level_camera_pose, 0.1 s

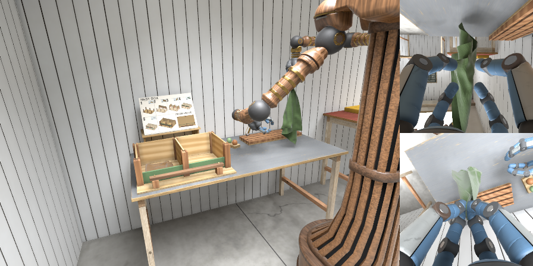R 670 178 1628, 1 100 0, -67 0 75, 2, tips 0 -10 181, 10 1 180, 2 11 184, -10 -2 184. L 477 470 1588, 85 42 32, -53 64 55, 50, tips 0 35 179, 35 0 179, 0 -35 179, -35 0 179. Base. Camera 683, -2 30 96, 100 7 0
R668545657501600500433500575002t500500500i500500500m500500500r500500500 L619618647585542532447564555050t500500500i500500500m500500500r500500500 B500500500

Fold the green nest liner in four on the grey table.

R667545657501600500445500583000t500537472i454499460m498443455r557502455 L620617645583542537444564552050
